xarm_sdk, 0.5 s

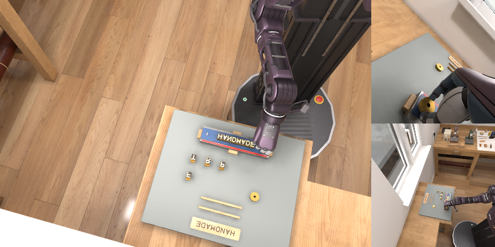R 361 -250 64, 0 0 -100, 97 -25 0, 11, tips 13 23 104, 13 55 106, 5 37 54, -9 36 48, -18 34 44. Base. Camera 661 -484 1071, -35 0 -94, 0 100 0
arm.set_servo_cartesian([361.3, -250.4, 64.0, 179.9, 0.1, 75.5])
arm.set_gripper_position(114)
arm.move_thumb(12.6, 22.6, 104.4)
arm.move_index(12.5, 54.9, 106.1)
arm.move_middle(5.3, 37.1, 54.4)
arm.move_ring(-8.8, 35.5, 48.3)
arm.move_little(-17.9, 34.4, 43.9)
base.move(0.0, 0.0, 0.0)

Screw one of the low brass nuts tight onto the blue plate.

arm.set_servo_cartesian([363.6, -264.7, 64.0, 180.0, 0.2, 75.6])
arm.set_gripper_position(133)
arm.move_thumb(13.2, 20.4, 104.5)
arm.move_index(12.4, 56.9, 106.2)
arm.move_middle(5.2, 37.1, 54.6)
arm.move_ring(-8.9, 35.7, 48.1)
arm.move_little(-17.2, 33.6, 44.5)
